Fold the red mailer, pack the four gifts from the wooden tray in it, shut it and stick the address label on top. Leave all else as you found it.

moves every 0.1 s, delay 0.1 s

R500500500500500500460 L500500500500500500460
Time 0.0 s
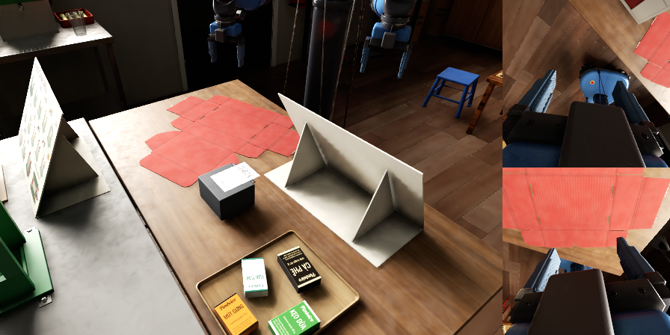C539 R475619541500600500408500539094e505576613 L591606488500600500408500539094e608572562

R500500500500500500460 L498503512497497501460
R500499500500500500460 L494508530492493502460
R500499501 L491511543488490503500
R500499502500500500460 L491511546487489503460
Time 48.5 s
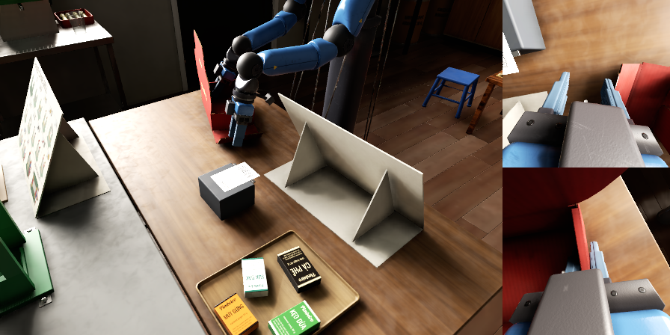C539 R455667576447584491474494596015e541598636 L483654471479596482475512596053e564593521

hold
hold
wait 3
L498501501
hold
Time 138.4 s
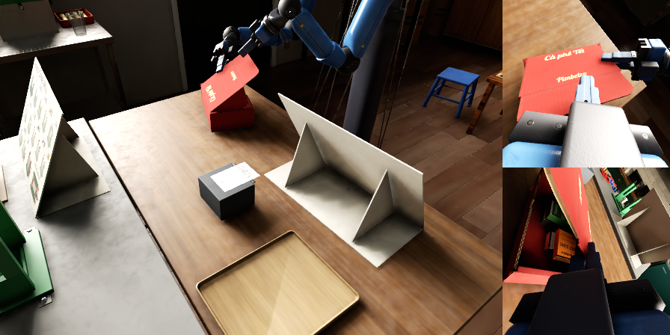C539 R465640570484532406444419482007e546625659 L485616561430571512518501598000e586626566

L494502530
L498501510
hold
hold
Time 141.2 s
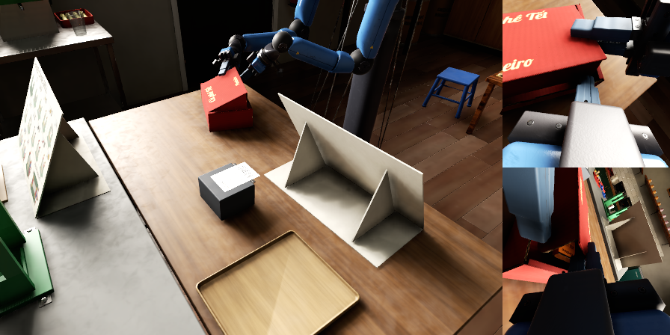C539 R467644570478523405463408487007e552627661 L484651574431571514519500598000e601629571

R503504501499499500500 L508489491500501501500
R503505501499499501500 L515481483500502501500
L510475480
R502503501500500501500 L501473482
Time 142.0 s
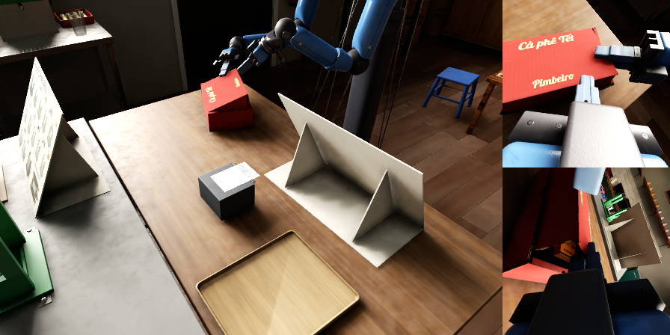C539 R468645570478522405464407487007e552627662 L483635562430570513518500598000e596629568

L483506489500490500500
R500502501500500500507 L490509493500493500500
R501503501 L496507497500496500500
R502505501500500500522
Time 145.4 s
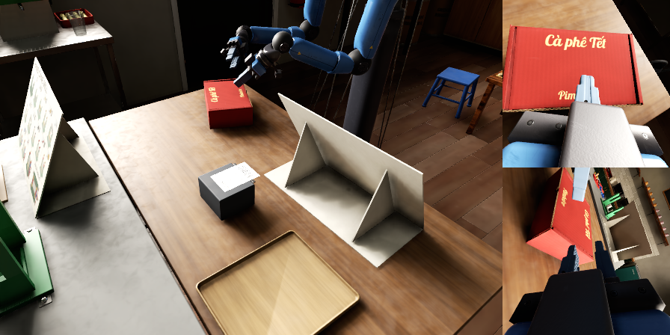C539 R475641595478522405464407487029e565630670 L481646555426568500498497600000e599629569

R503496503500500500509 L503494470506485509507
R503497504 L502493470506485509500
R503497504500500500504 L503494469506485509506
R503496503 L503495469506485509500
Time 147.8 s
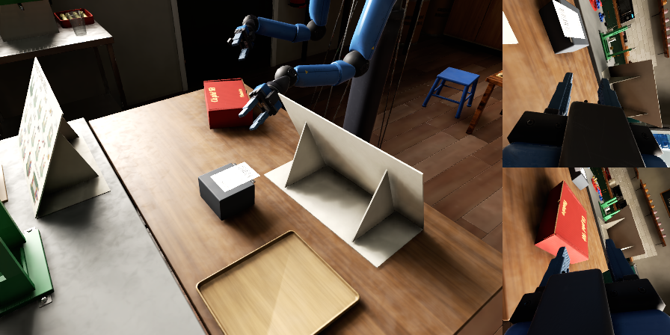C539 R482632604478522405465407487061e574630672 L493640472448528420442419509044e591627559

R503497503 L506504471506485509500
R503497503 L506504472506485509500
R503496504 L507504471506485509500
R503496504 L507505471507485509500
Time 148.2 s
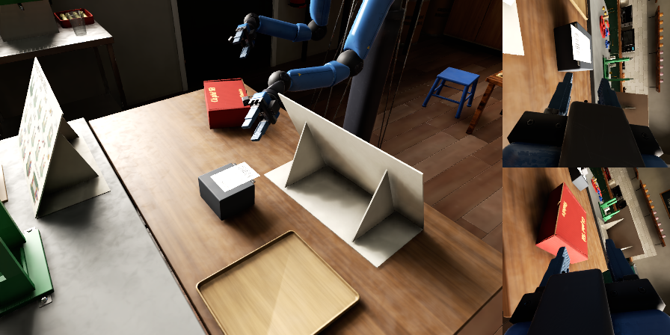C539 R484630605478522405465407487061e575630672 L496642459463530412454412489044e584624553

R503497503 L506505474506486508500
R502498501 L504503484504491505500
hold
hold
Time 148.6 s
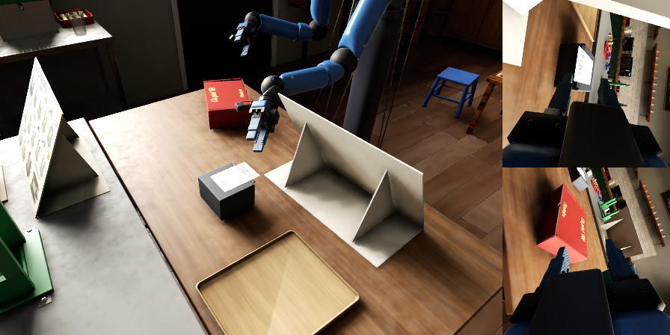C539 R485629606478522405464407487061e576630672 L498644450475534409465409476044e579621548

L500499501
hold
hold
L498509492
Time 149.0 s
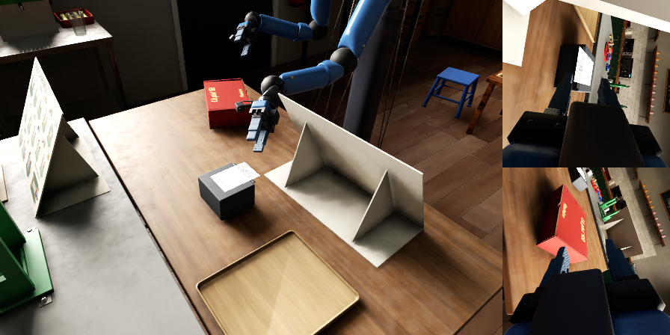C539 R485629606478522405465407487061e576630672 L498644450475534409466409476044e579621548

L496517484500499500500
L495516482
L494512483500499500500
L494507485
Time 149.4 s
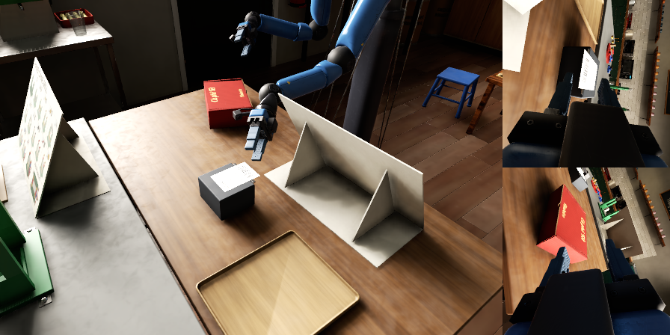C539 R485629606478522405465407487061e576630672 L496649445476534409466409476044e575618544

L493502487
R501499501 L493500488
L492499488
hold
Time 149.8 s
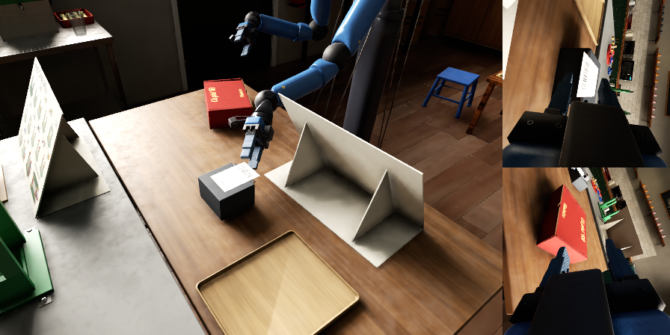C539 R485629606478522405465407487061e576630672 L493651438476534409466409475044e569613539

L499500498
R500500500
L500499500500500500460
L500499500500500500460
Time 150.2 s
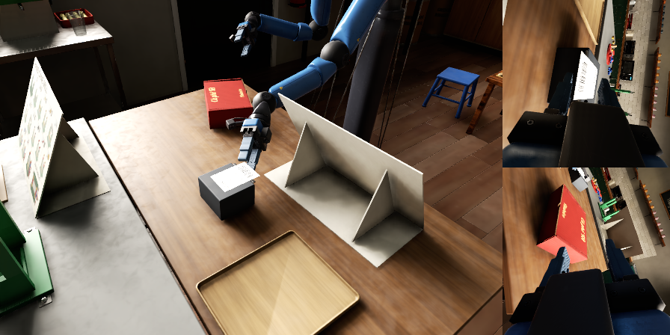C539 R485629606478522405465407487061e576630672 L492651436476534409466409475044e567611537

L500500500500500500460
hold
hold
L501499500500500500470
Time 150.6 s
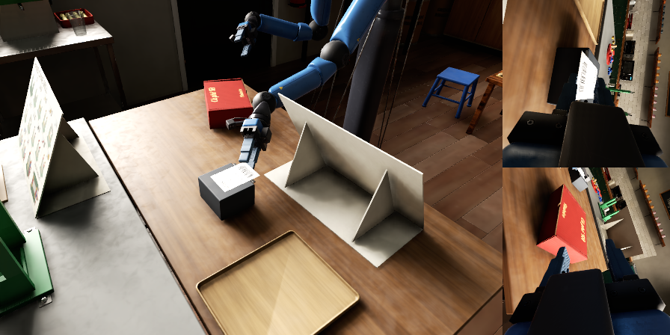C539 R485629606478522405465407487061e576630672 L492651436476534409466409475016e567610537

hold
hold
hold
hold
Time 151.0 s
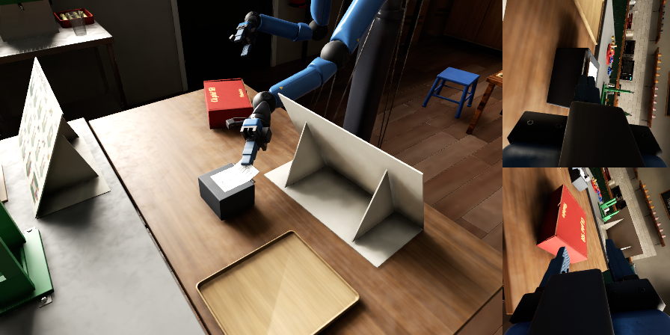C539 R485629606478522405465407487061e576630672 L492651436476534409466409475000e567611537

hold
hold
hold
hold
L501490501
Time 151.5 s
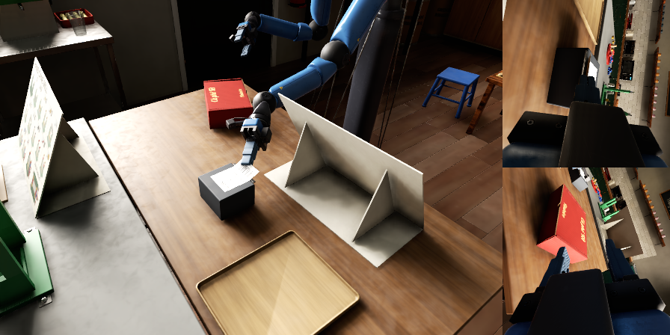C539 R485629606478522405465407487061e576630672 L492651436476534409466409475000e567611537

L502480502
L502473503
L501470505
L500475517500501500500
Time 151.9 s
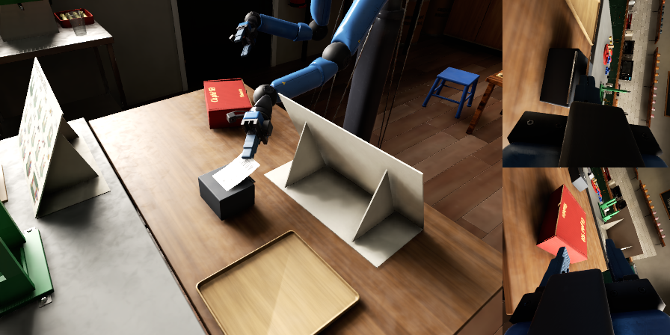C539 R485629606478522405465407487061e576630672 L493644437476534409466409475000e569613539

L498482531500503500500
L497490543500505500500
L496495549499505500500
L496497552499505500500
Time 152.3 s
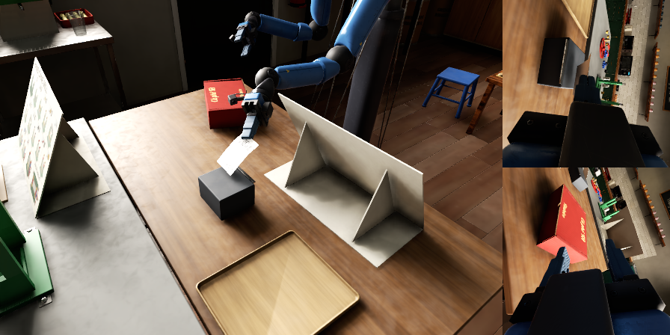C539 R485629606478522405465407487061e576630672 L492636449472534410465409476000e575618546

L496497552500505500500
L495498552500506500500
L495498551500506500500
L495498552500505500500
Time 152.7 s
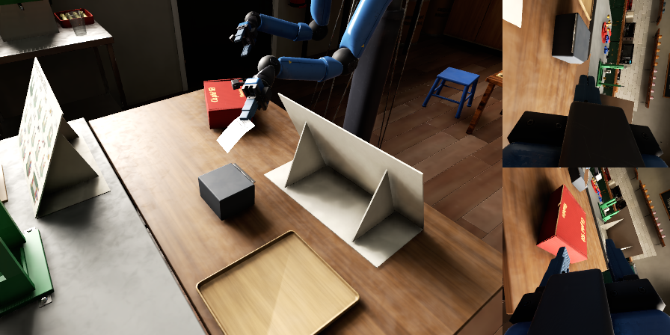C539 R485629606478522405465407487061e576630672 L490634475464534413462409480000e584625560

L495498552499505500500
L496498552499506500500
L496498552500506500500
L495498552500505500500
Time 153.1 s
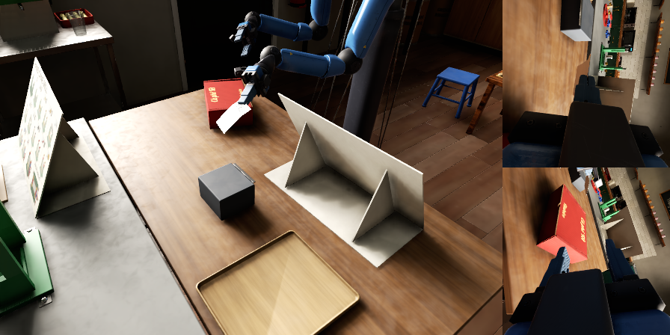C539 R485629606478522405465407487061e576630672 L488633495457534416461409484000e589627565

L495498552500505500500
L495498552500506500500
L495497551500506500500
L495497552500506500500
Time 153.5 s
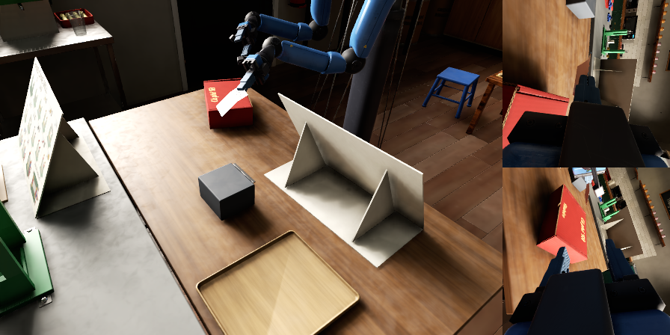C539 R485629606478522405465407487061e576630672 L486633519450534420460409487000e594628570

L495498552500506500500
L495498552500505500500
L495498552500505500500
L495498552500506500500
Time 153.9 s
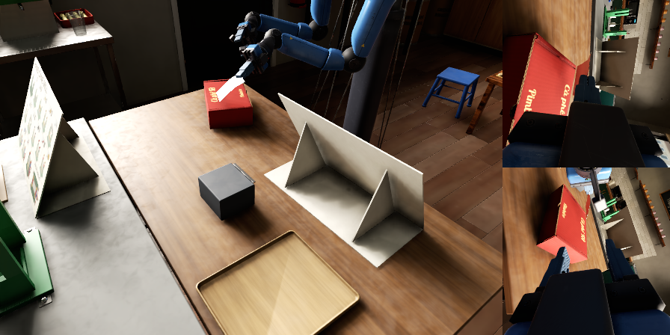C539 R485629606478522405465407487061e576630672 L484631542444534424459409490000e594628574

L496498549500506500500
L498498530
L499499509
hold
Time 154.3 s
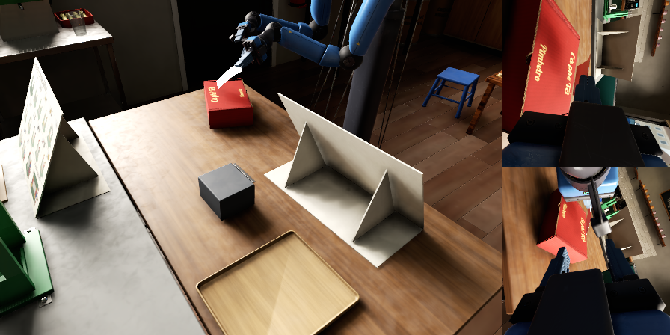C539 R485629606478522405465407487061e576630672 L483631561439533429458409494000e593628578

hold
hold
hold
R494497512500507500500 L500512499
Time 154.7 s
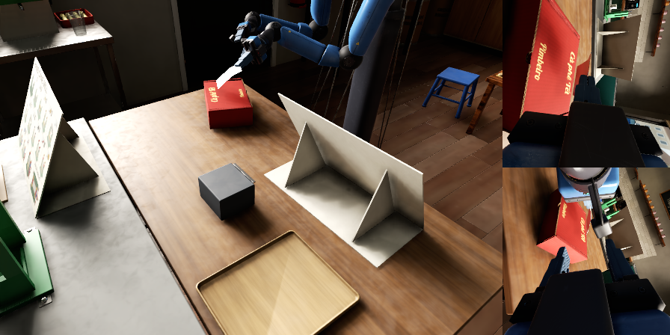C539 R485629606478522405465407487061e576630672 L482631561439534429458409493000e593628578

R487494523500514500500 L500524498
R486493525500516500500 L501525499
R488494522500515500500 L501521500
R489495521500513500500 L500518500
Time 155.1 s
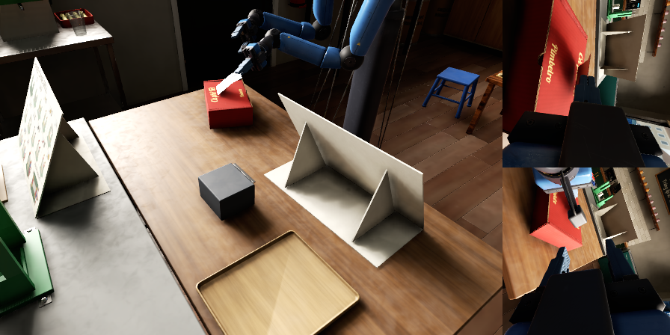C539 R480627614463522410463407493061e580630672 L483639560439534429458409494000e594628577

R490495520500512500500 L500517500
R491496517500511500500 L500515500
R492496514500509500500 L500513500
R493496512500508500500 L500510500
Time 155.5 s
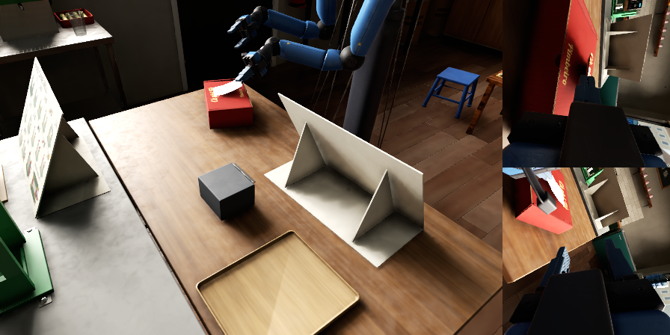C539 R476625622447522418462408500061e585629672 L483646560439534429458409494000e594628577

R495498510500506500500 L500508500
R498499505500503500500 L500505500
hold
hold
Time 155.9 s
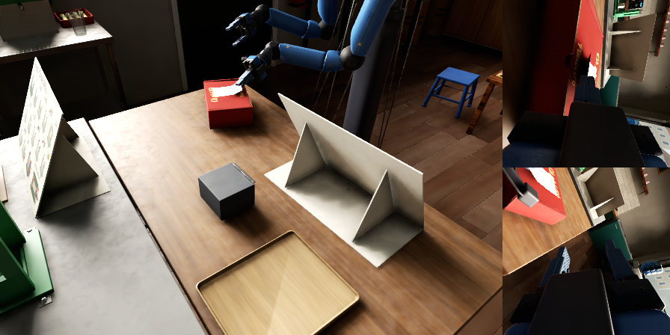C539 R474624627440522423462408503061e587629671 L483650560439534429458409494000e594628577

hold
L500498500500500500512
L500497500
L500497500
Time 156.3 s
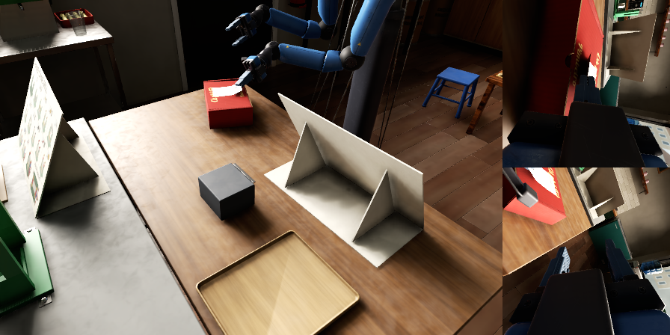C539 R474624626440522423462408503061e587629671 L482650560439534429458409494000e594628577

L501498500
L501498500
L502497501
L507495504
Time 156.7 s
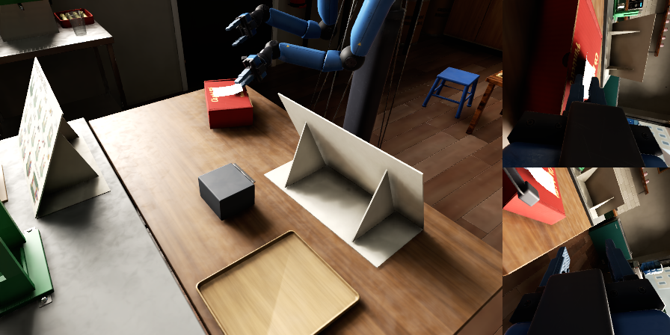C539 R474624626440522423462408503061e587629671 L483649560439534429458409493012e595628577

L513495508501500500500
L513496508502500501500
L509496506503499501500
L500499499508498501500
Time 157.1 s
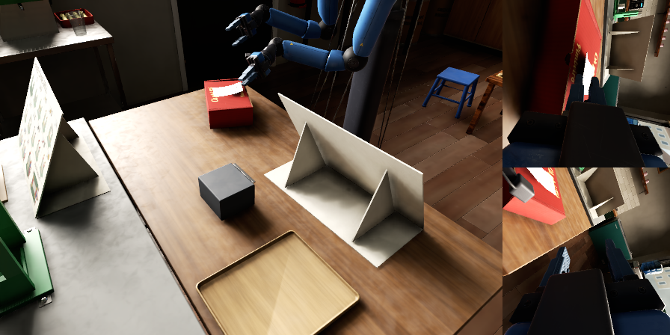C539 R474624626440522423462408503061e587629671 L487647563438535429459409491012e598629577

L490502492512497502500
L484503488515497503500
L484505488515497502500
L487505490512497502500
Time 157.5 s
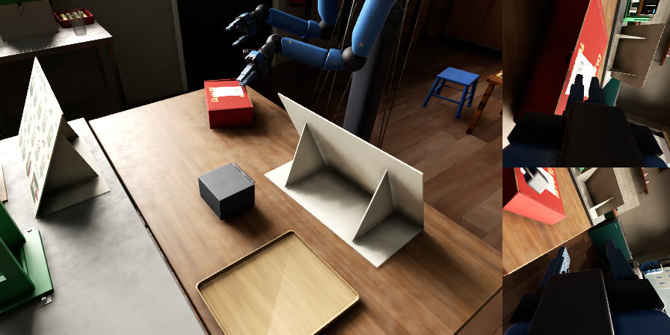C539 R474624626440522423462408503061e587629671 L484647561440544433462411476012e595628576

L491506493508498501500
L494507497504499501500
L497507499
L496499499
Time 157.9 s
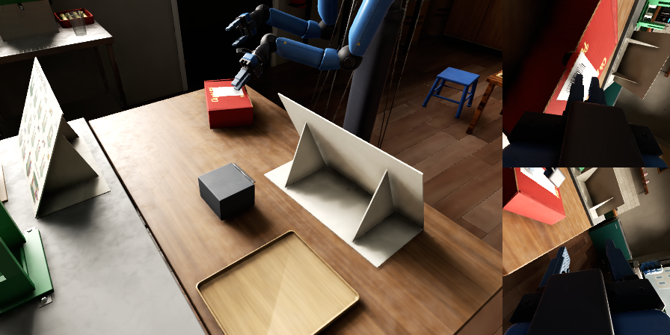C539 R474624626440522423462408503061e587629671 L479650557441551438465414463012e592628576

L492494498
L484494497
R499500500 L480498497
L484502498
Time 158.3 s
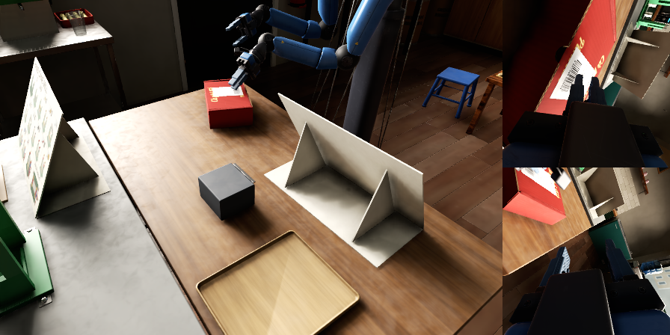C539 R474624626440522423462408503061e587629671 L474649556441551438465414463012e586626577

L489504499
L494506499
L497506499
L496500499
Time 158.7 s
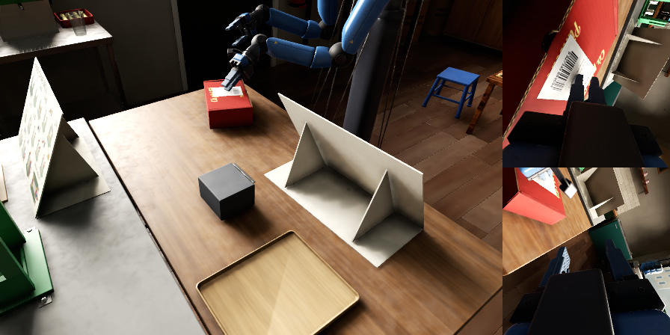C539 R474624627440522423462407503061e587629671 L470650556441551437465414463011e583625577

L491495498
L483495497
L480498496
L484501498
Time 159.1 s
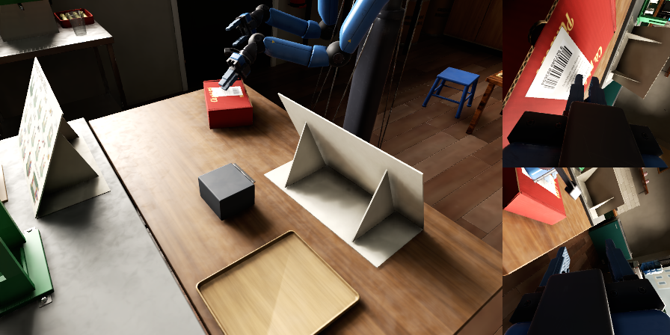C539 R474624626440522423462408503061e587629671 L465649555441551438465414463012e577623577

L490504499
L495506499
L497507499
L498508499
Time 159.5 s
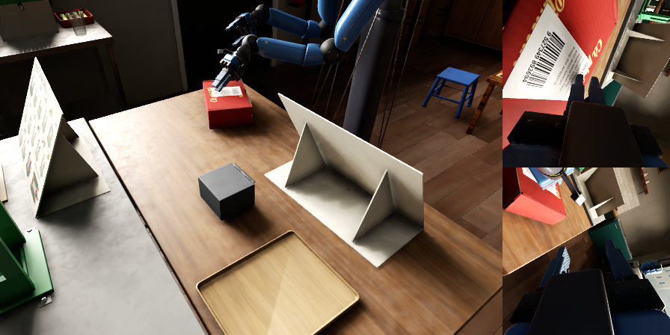C539 R474624627440522423462407503061e587629671 L461650554441551437465414463011e574622578

L499507499501501499500
L499507499
hold
L499505499
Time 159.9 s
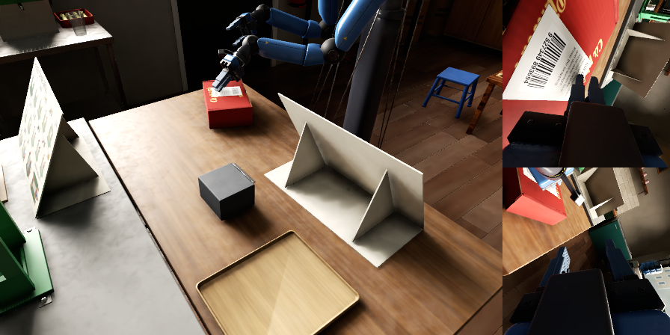C539 R474624627440522423462407503061e587629671 L461650554440551438465414463010e574622578

L501495499
L504483500501500498540
L511475502500500497540
L519473504500500496540
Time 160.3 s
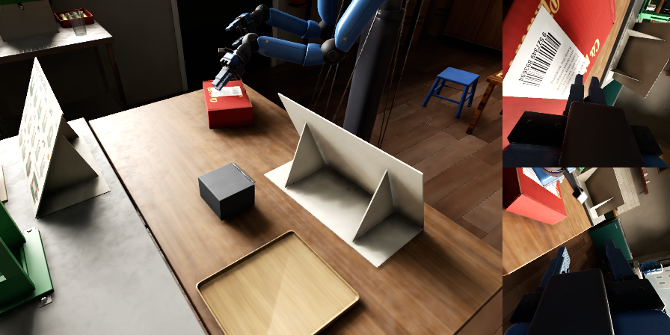C539 R473624626440522423462408503061e587629671 L461647554441552438464414463012e575622578

L524474504501500495540
L526474504501500495530
L526476504501500494500
L526476504501499494500
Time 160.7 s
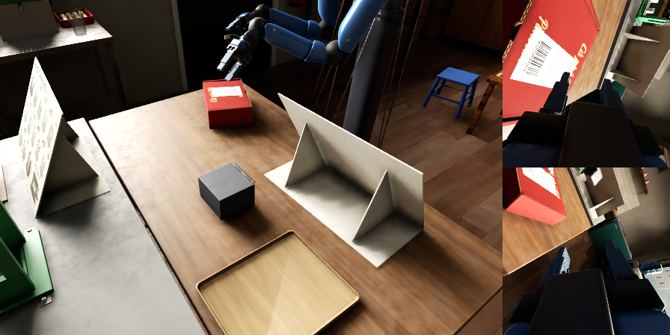C539 R474624626440522423462407503061e587629671 L472634556445557439457418462056e580624578

L526475504501499494500
L525477504501500494500
L515486502500500496500
L505495500
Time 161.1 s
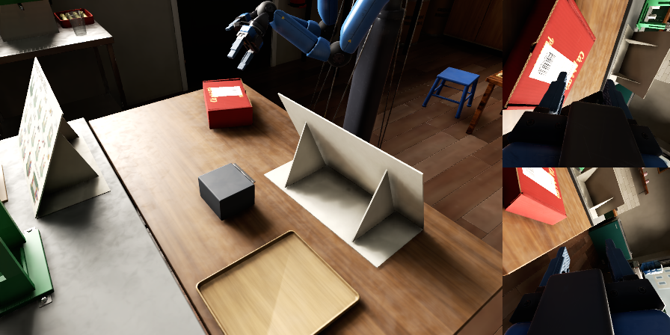C539 R474624626440522423462408503061e587629671 L483624558450562440451423461060e581625578

hold
hold
hold
hold
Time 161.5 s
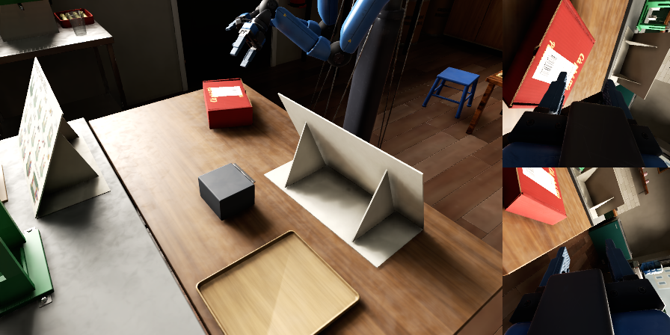C539 R474624626440522423462408503061e587629671 L483624558451563440450423461060e581624578

hold
hold
hold
hold
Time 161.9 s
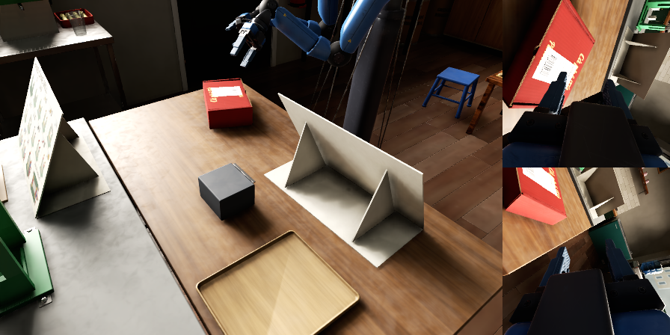C539 R474624626440522423462408503061e587629671 L483624558451563440450423461060e581624578

hold
hold
hold
hold
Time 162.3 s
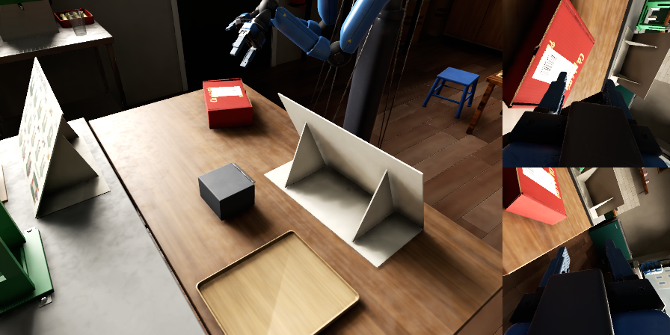C539 R474624626440522423462408503061e587629671 L483624558451563440450423461060e581624578

done
